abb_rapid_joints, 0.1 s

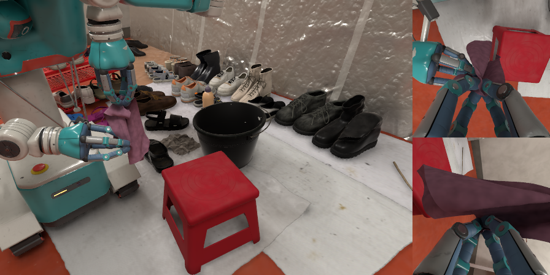R joints 35 11 -46 102 12 -20 46, 463 110 405, 53 83 -18, 67 -28 69, 0, tips 0 -4 125, 8 0 126, 0 8 126, -9 0 127. L joints 89 53 -58 124 81 -98 34, 443 135 499, 0 -1 -100, -59 81 0, 0, tips 0 7 125, 10 0 124, 0 -7 122, -9 0 125. Torso joints 22. Camera 942 -55 740, -63 54 -56, 66 75 -2
T_ROB_R: MoveAbsJ [35.1,11.4,-45.9,101.5,11.6,-20.5,45.6], vmax, fine, tool0;
T_ROB_R: g_MoveTo 0.0;
T_ROB_R: Set_thumb [0.0,-4.0,124.5];
T_ROB_R: Set_index [7.6,0.0,125.9];
T_ROB_R: Set_middle [0.0,7.8,125.8];
T_ROB_R: Set_ring [-9.0,0.0,126.6];
T_ROB_L: MoveAbsJ [88.9,52.6,-58.3,123.9,80.6,-97.9,34.0], vmax, fine, tool0;
T_ROB_L: g_MoveTo 0.3;
T_ROB_L: Set_thumb [0.0,7.2,125.3];
T_ROB_L: Set_index [10.1,0.0,123.6];
T_ROB_L: Set_middle [0.0,-6.6,122.4];
T_ROB_L: Set_ring [-8.5,0.0,124.7];
Set_torso [22.4];

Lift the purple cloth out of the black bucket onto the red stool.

T_ROB_R: MoveAbsJ [35.3,10.5,-45.6,102.4,10.2,-23.3,48.3], vmax, fine, tool0;
T_ROB_R: Set_thumb [0.0,11.4,115.4];
T_ROB_R: Set_index [-15.5,0.0,110.7];
T_ROB_R: Set_middle [0.0,-15.3,110.5];
T_ROB_R: Set_ring [16.0,0.0,111.3];
T_ROB_L: MoveAbsJ [88.6,53.5,-57.6,123.5,80.9,-97.4,32.6], vmax, fine, tool0;
T_ROB_L: g_MoveTo 0.0;
T_ROB_L: Set_thumb [0.0,-10.2,115.1];
T_ROB_L: Set_index [-8.2,0.0,112.6];
T_ROB_L: Set_middle [0.0,8.5,112.2];
T_ROB_L: Set_ring [11.7,0.0,111.5];
